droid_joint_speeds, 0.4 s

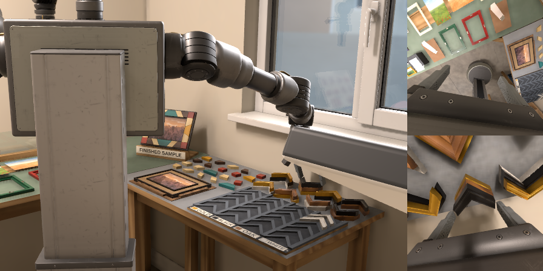R joints 54 58 -75 45 -44 -17 125, 530 -731 45, 25 -35 -90, 81 58 0, 95. L joints 134 15 -133 76 -74 48 142, 588 235 498, 0 0 -100, 0 -100 0, 110. Torso joints 855. Base. Camera -1146 -184 619, 97 -8 -23, -8 -100 2

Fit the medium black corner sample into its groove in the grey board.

[0.00, 0.00, 0.00, 0.00, 0.00, 0.00, 0.00, 0.50, 0.00, 0.00, 0.00, 0.00, 0.00, 0.00, 0.00, 0.00, 0.000, 0.000, 0.000, 0.000]
